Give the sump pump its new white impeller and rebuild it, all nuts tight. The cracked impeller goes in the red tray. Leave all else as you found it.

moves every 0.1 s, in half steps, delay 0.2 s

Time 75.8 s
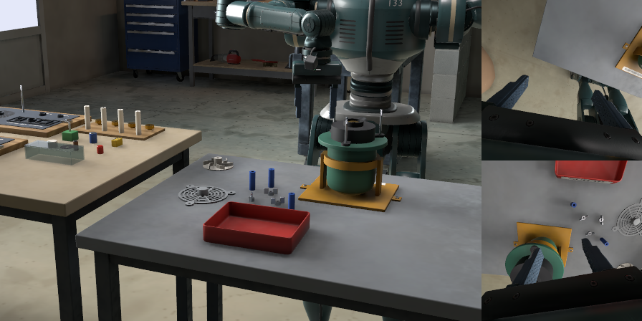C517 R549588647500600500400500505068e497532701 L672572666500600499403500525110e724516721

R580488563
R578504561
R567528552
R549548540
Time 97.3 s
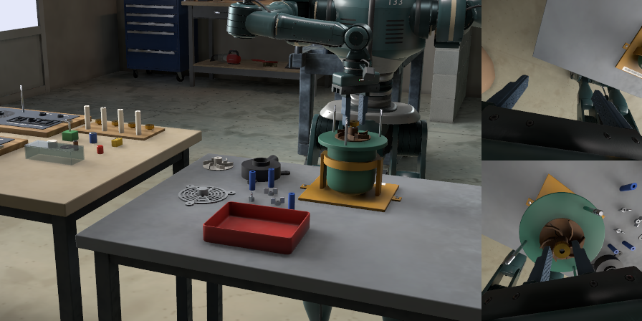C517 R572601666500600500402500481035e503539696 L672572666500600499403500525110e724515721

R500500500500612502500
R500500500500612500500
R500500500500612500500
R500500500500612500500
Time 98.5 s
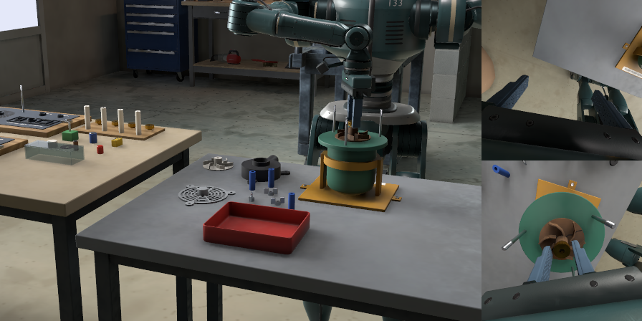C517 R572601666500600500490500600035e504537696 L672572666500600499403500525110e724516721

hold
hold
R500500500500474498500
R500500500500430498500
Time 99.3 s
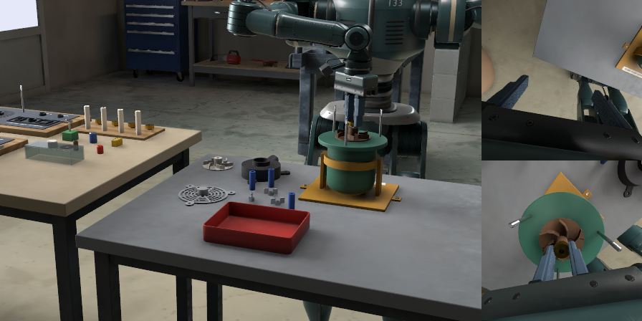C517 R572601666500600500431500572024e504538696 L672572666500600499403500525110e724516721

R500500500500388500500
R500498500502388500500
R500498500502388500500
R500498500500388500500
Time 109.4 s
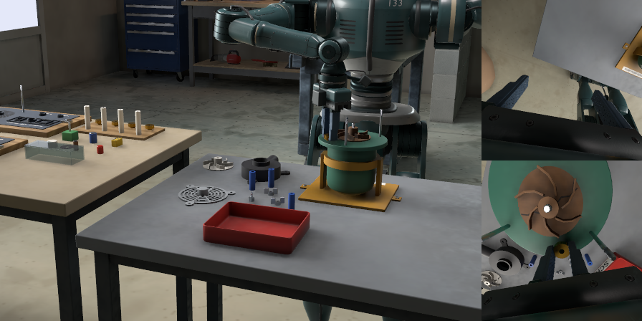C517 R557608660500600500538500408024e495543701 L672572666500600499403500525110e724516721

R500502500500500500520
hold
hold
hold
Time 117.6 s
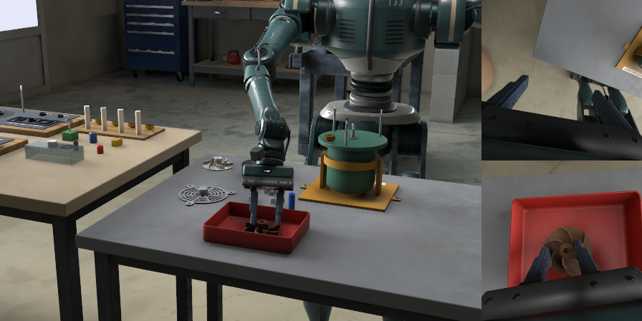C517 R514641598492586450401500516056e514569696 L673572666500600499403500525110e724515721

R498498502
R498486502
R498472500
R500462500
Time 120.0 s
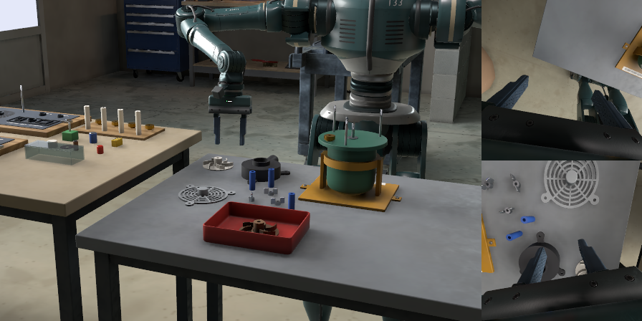C517 R491622702498599488401500516056e464546772 L672572666500600499403500525110e724515721

R482532601514500496500
R483548595514500498500
R487554572510500499500e510494529
R493552541508500499500
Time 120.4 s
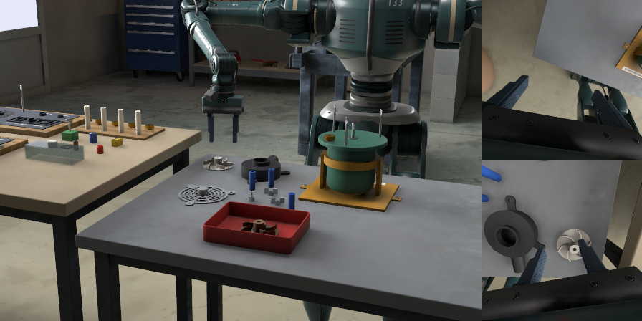C517 R487629721499600496401500516056e467540787 L672572666500600499403500525110e724515721

R496536517506500499500
R499516506
R500504500
hold
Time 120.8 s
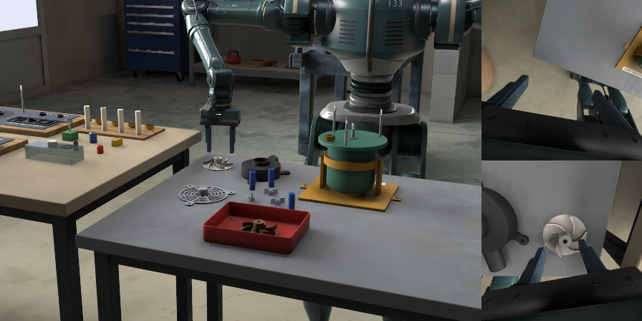C517 R486637727500600500401500516056e467541787 L672572666500600499403500525110e724516721

hold
hold
R492504497500500500488
R485512494
R491522495
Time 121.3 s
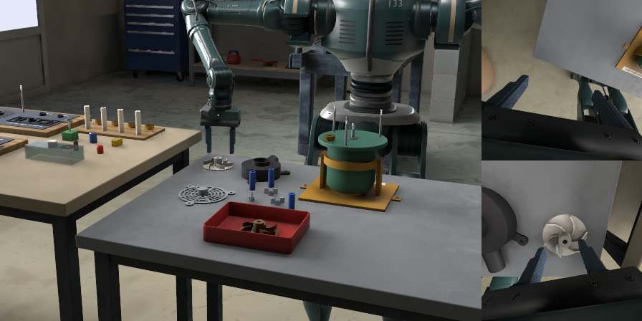C517 R485637726500600500401500516056e467541787 L672572666500600499403500525110e724516721

R498526498
R500522502
R500514502
R500506500
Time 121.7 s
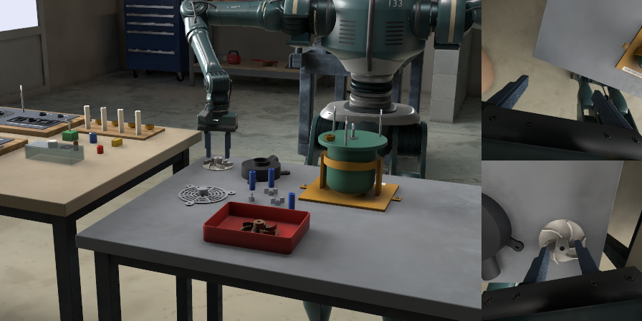C517 R484642726500600500401500516044e466543784 L672572666500600499403500525110e724516721

hold
hold
R500500500500500500460
R500500500500500500460
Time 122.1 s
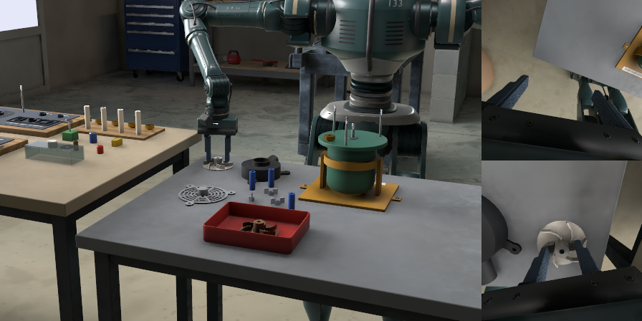C517 R484643726500600500401500516044e466543783 L672572666500600499403500525110e724516721

R500500500500500500460
R500500500500500500467
hold
hold
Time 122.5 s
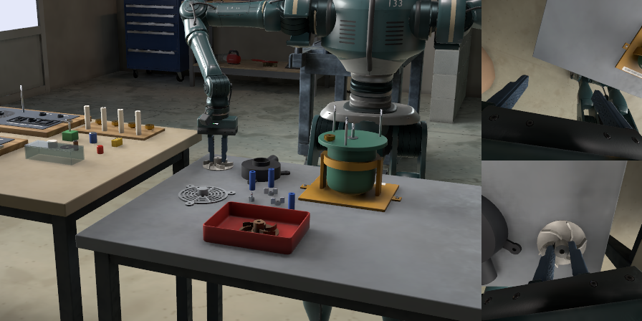C517 R484643726500600500401500516022e466543783 L672572666500600499403500525110e724516721

R500496500
R500480500
R500460500
R504438498
R507418495
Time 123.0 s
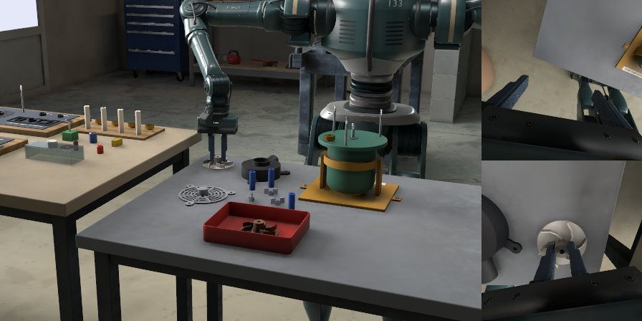C517 R484640726500600500401500516022e467542786 L672572666500600499403500525110e724516721

R517408488
R526406483e506500517
R535408476e500508500
R543414469
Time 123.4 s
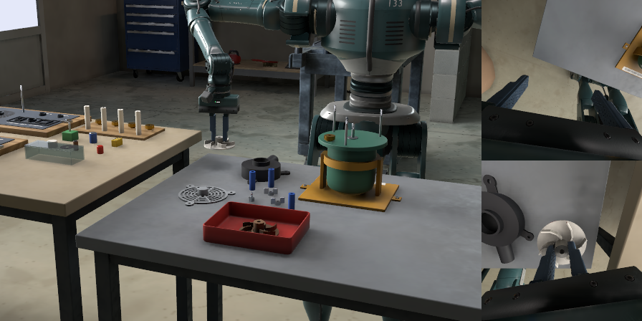C517 R487622724500600500401500516022e469539792 L672572666500600499403500525110e724516721

R550420464
R555426459
R561432454
R565438452500500500500
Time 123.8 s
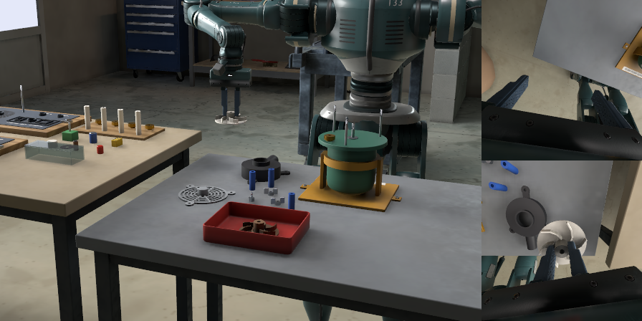C517 R497603717500600500401500516022e466541784 L672572666500600499403500525110e724515721

R568444449
R572448449500500500500e492494382
R574454447e503486379 Le498496500
R576458444
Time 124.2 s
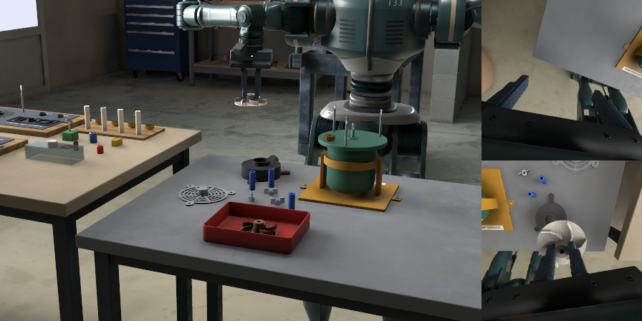C517 R512589707500600500401500516022e464542760 L672572666500600499403500525110e724515721

R578464442
R580468442
R580474442
R582478442
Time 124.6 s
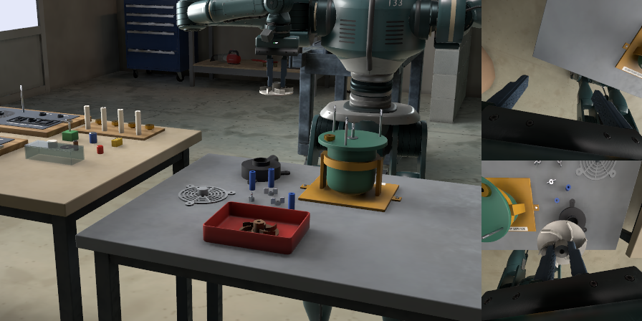C517 R530581695500600501401500516022e470538734 L672572666500600499403500525110e724515721

R583484440e559480404
R583490440498500500500
R583498440
R583510440
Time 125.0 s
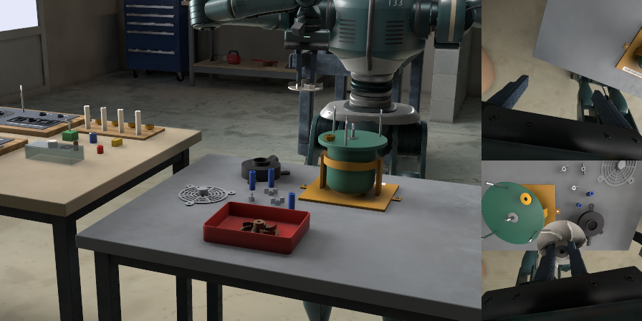C517 R548576683500600501401500516022e484534712 L672572666500600499403500525110e724515721

R580526442
R572542449
R552554463
R530562478
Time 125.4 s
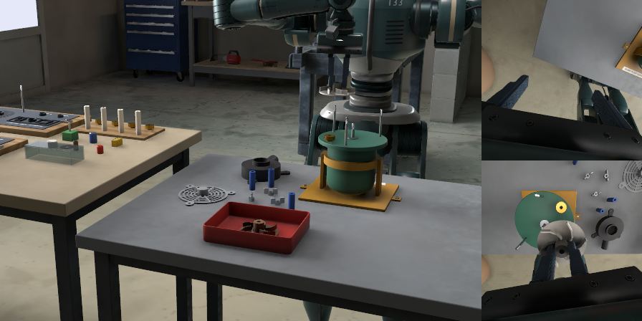C517 R566580670499600500401499516022e500536698 L672572666500600499403500525110e724515721

R511554491
R502538498
R500524500
R498516500
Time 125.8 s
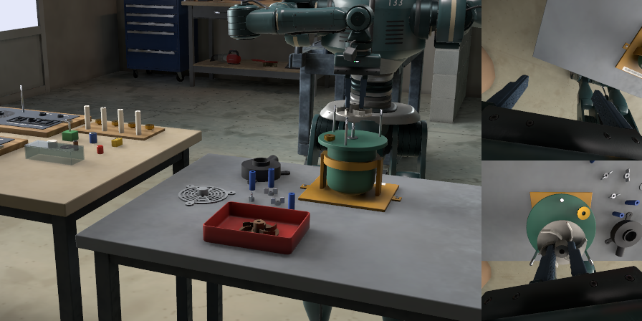C517 R573591666500600500401500516022e504541696 L672572666500600499403500525110e724515721

hold
hold
R500500500
hold
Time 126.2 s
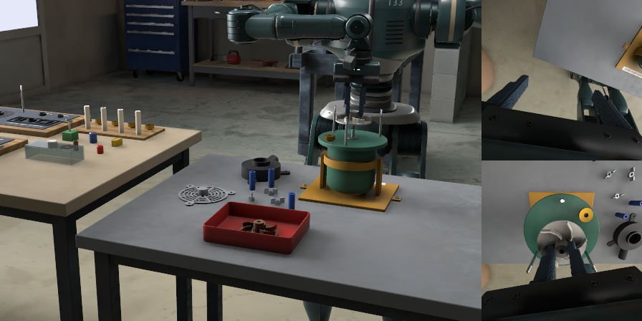C517 R572594666500600500401500516022e503542696 L672572666500600499403500525110e724515721

hold
R500500500
R500504500
R500508500
R500512500
R500514500
R500516500
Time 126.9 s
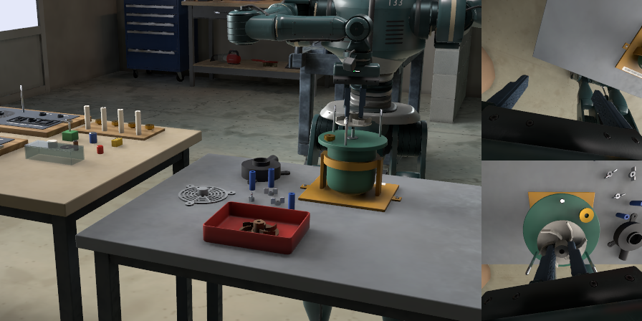C517 R572596666500600500401500516022e503543696 L672572666500600499403500525110e724515721

R500518500
R500516500
R500508500
hold
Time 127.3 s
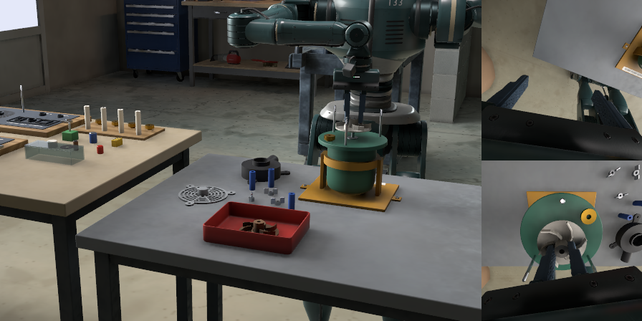C517 R572600666500600500401500516022e503545696 L672572666500600499403500525110e724515721

hold
R500514500
R500526500
R500524500
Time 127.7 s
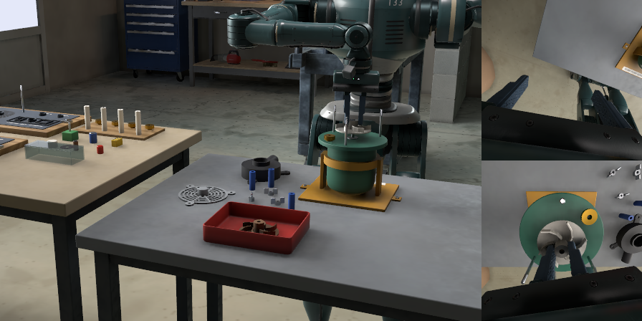C517 R572601666500600500401500516022e503546696 L672572666500600499403500525110e724515721

R500514500
R500506500
hold
hold
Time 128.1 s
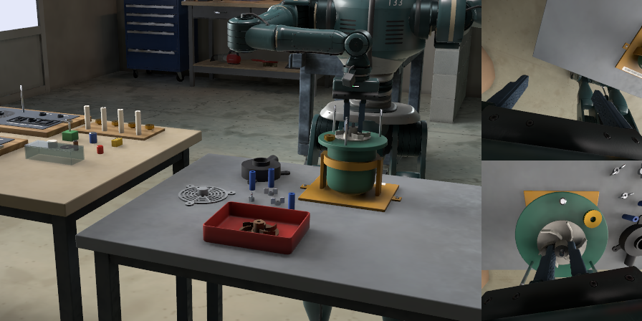C517 R572605666500600500401500516022e504548696 L672572666500600499403500525110e724515721

R500500500500500498522
hold
hold
hold
hold
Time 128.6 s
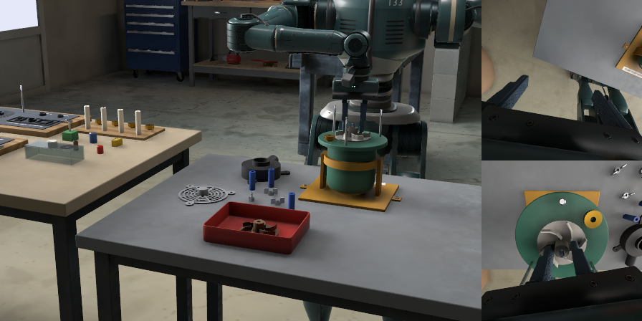C517 R572605666500600500401500516039e503548696 L672572666500600499403500525110e724515721

hold
R500490500
R500472500
R498462498500484502500
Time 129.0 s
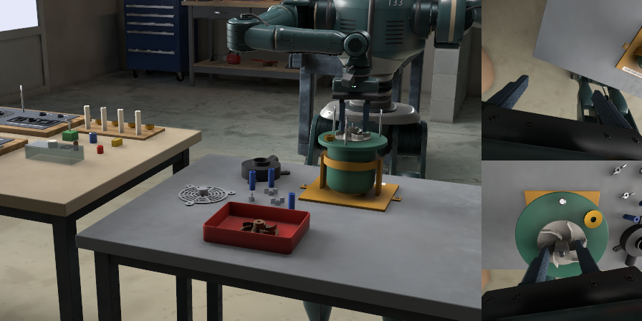C517 R572604666500600500401500516044e503548696 L672572666500600499403500525110e724515721

R496466497500458502500
R491474495500438500500
R481478494502428500500
R475482493502424500500
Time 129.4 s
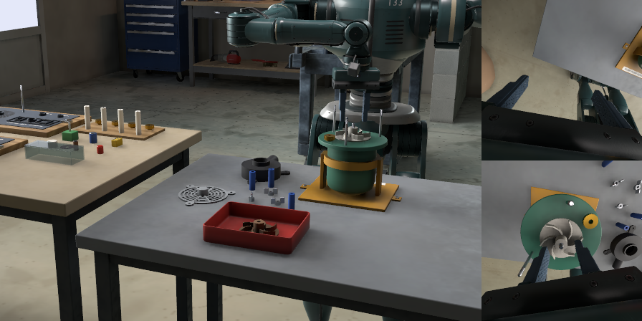C517 R571596665500600500402500482044e503544696 L672572666500600499403500525110e724515721

R474488489500422500500
R473492489500422500500
R471496489500424500500
R471502489500424500500
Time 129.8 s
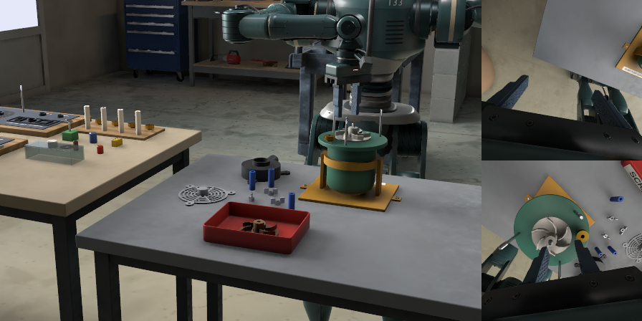C517 R565594663500600500428500430044e499542698 L672572666500600499403500525110e724515721

R473508489500422500500
R474516489500422500500
R477520491500422500500
R483524494500424500500
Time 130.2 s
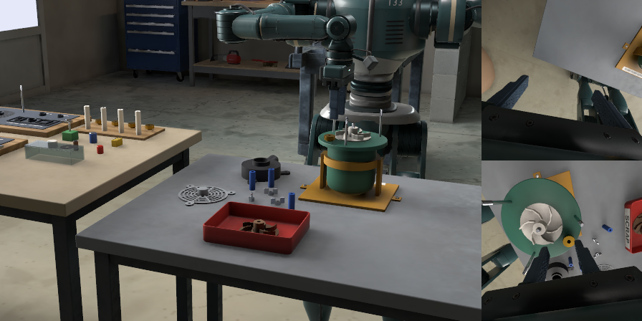C517 R560595661500600500472500404044e496543701 L672572666500600499403500525110e724515721

R487526495500426500500
R492524497500436500500
R498520498500452500500
R500514500502470500500
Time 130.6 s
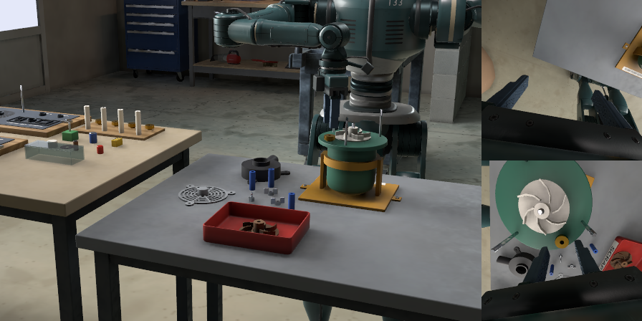C517 R557601660500600500525500403044e494546702 L672572666500600499403500525110e724515721

R500506502500486500500
hold
R500498500500500500500
hold
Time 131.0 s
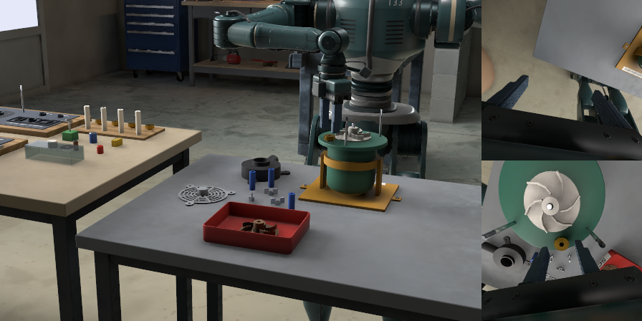C517 R556603660500600500539500408044e494547702 L672572666500600499403500525110e724515721

hold
R502514500
R502526500e500502500
R500526500e504504498
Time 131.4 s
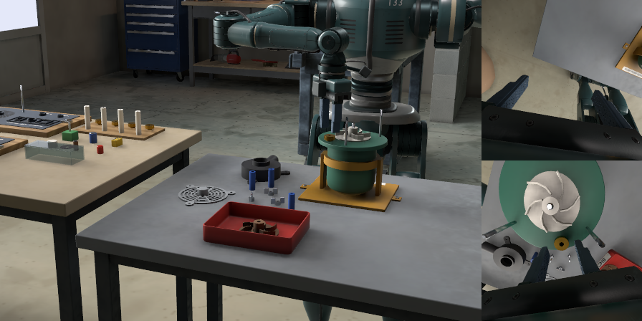C517 R557605660500600500538500408044e494547702 L672572666500600499403500525110e724515721

R500518500
R500512500
R500508500
hold
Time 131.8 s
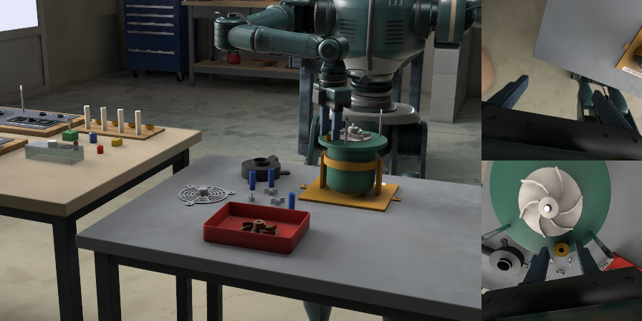C517 R557608660500600500538500408044e495548702 L672572666500600499403500525110e724515721

hold
hold
R500500500500500500460
R500500500500500500460
R500500500500500500460
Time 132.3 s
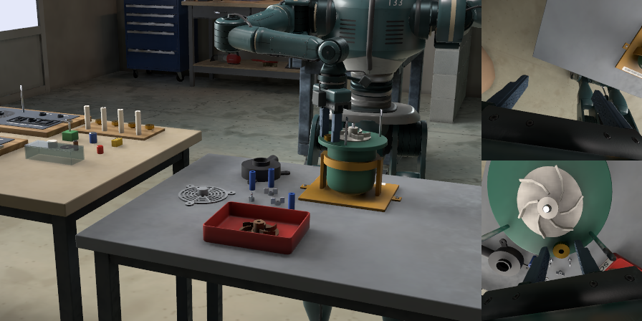C517 R557608660500600500538500408036e495548702 L672572666500600499403500525110e724515721

hold
hold
hold
R500494500
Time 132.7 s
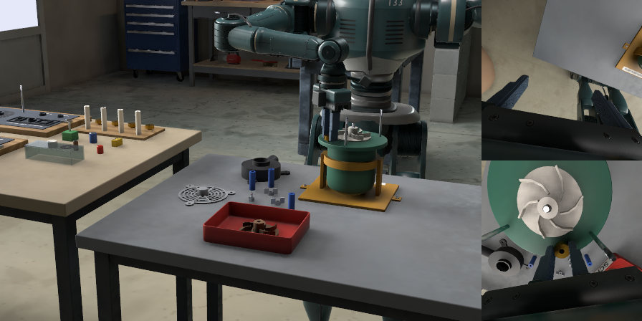C517 R557608660500600500538500408024e495548702 L672572666500600499403500525110e724515721

R500484500
R500472500
R500462500
R506452503
R521444510
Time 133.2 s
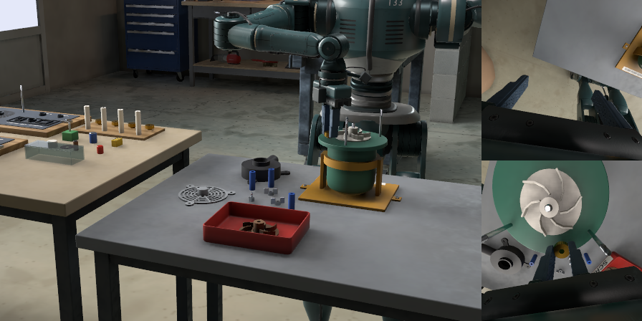C517 R557603660500600500538500408024e494546702 L672572666500600499403500525110e724515721

R544452517
R565480524
R565506524
R547520519
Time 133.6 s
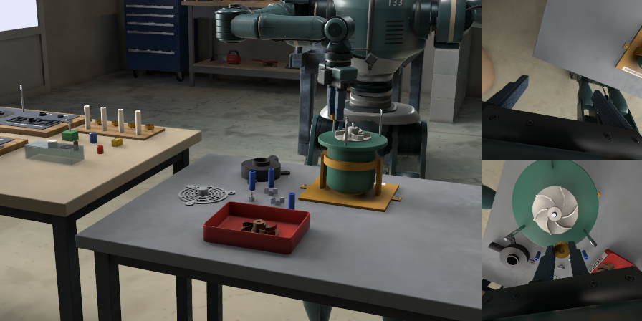C517 R564594663500600500538500408024e499542699 L672572666500600499403500525110e724515721

R526520511
hold
R502502500
hold
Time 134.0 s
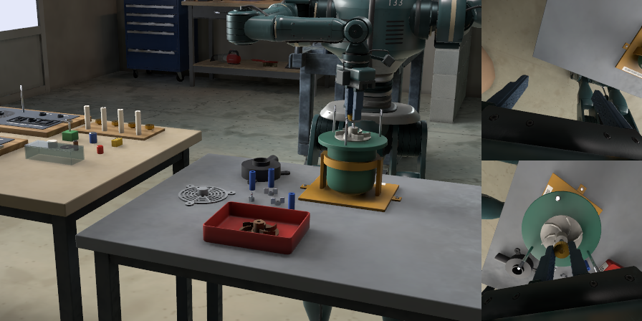C517 R572597666500600500538500408024e503543696 L672572666500600499403500525110e724515721

R500500500
R500502500
hold
R500506500
R500510500
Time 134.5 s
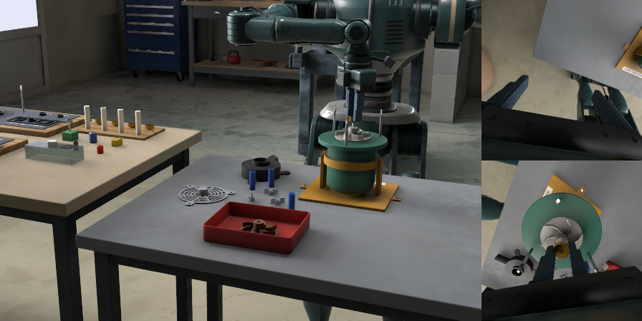C517 R572598666500600500538500408024e503544696 L672572666500600499403500525110e724515721

R500512500
R500512500
R500510500500526500500
R500504500500574500500
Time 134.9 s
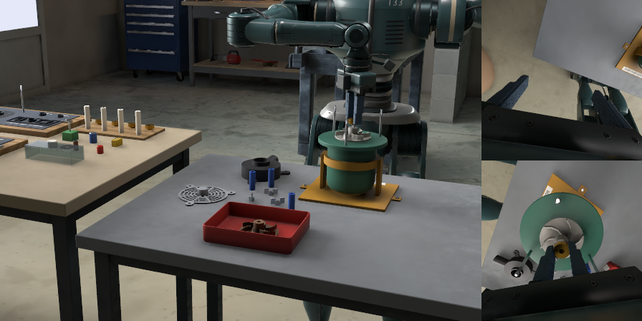C517 R572600666500600500538500408024e503545696 L672572666500600499403500525110e724515721

R500502500500606500500
R500502500500614500500
R500502500500616500500
R500502500500618500500
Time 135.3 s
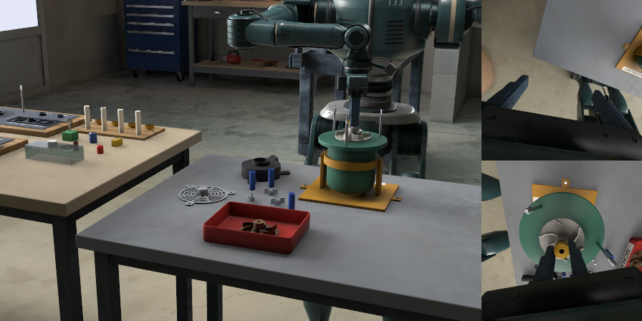C517 R572601666500600500461500408024e503546696 L672572666500600499403500525110e724515721

R500502500500618500500
R500502500500616502500e498496500
R500502500500616502500
R500502500500616500500
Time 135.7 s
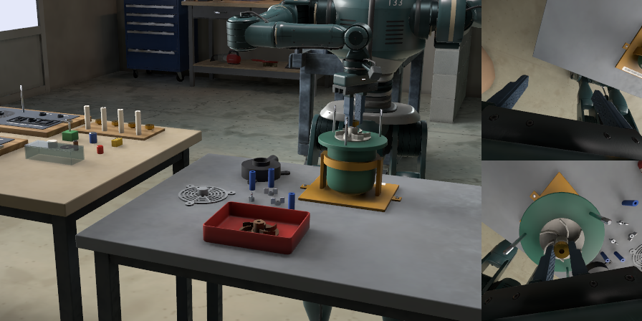C517 R572601666500600500408500462024e503546696 L672572666500600499403500525110e724515721

R500502500500616500500
R500502500500618502500
R500502500500618502500
R500500500500616500500
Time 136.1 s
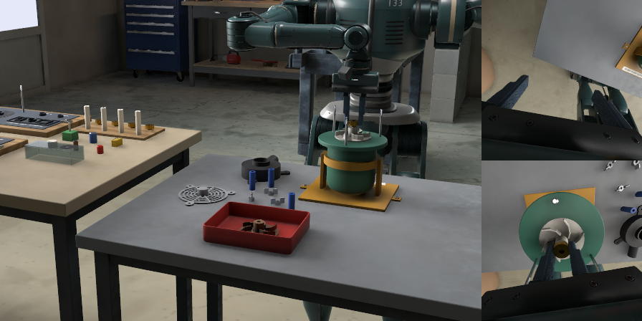C517 R572601666500600500412500547024e503547696 L672572666500600499403500525110e724515721

R500500500500616502500
R500500500500616502500
R500500500500590500500
R500500500500544500500
